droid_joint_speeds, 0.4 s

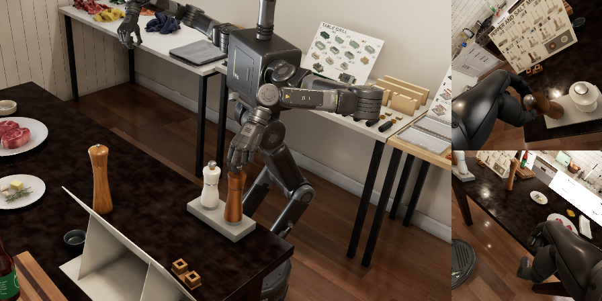R joints 86 86 -64 96 120 -84 -20, 370 -400 302, -16 19 -97, 76 64 0, 15, tips 17 26 107, 18 68 107, 6 44 74, -10 40 66, -21 39 60. L joints 59 109 -51 130 72 -72 62, 316 473 241, 0 0 -100, -85 -53 0, 31, tips 15 -24 124, 24 -69 125, 7 -69 125, -10 -40 66, -21 -40 59. Torso joints 384. Base. Camera 941 1566 1056, -40 -76 -52, -90 43 7

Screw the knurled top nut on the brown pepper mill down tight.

[0.00, 0.01, 0.00, 0.01, 0.00, 0.00, 0.00, 0.84, 0.000, 0.000, 0.000, 0.000, 0.000, 0.000, 0.000, 0.000, 0.000, 0.000, 0.000, 0.000, 0.000, 0.000, 0.000, -0.15, -0.52, 0.33, -0.01, -0.27, -1.13, 1.08, 0.68, 0.000, 0.000, 0.000, 0.000, 0.000, 0.000, 0.000, 0.000, 0.000, 0.000, 0.000, 0.000, 0.000, 0.000, 0.000, 0.000, 0.000, 0.000, 0.000]
